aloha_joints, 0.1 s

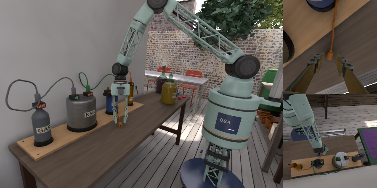R joints 65 54 105 33 31 41, 426 -622 768, 21 21 -96, -70 71 0, 46. Torso joints 145. Base. Camera 1117 -69 1208, -83 -48 -27, -52 85 7
[1.132, 0.950, 1.825, 0.567, 0.543, 0.720, 0.26, 0.145, 0.000, 0.000, 0.000]

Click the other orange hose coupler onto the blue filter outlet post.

[1.125, 0.970, 1.824, 0.575, 0.514, 0.709, 0.26, 0.145, 0.000, 0.000, 0.000]
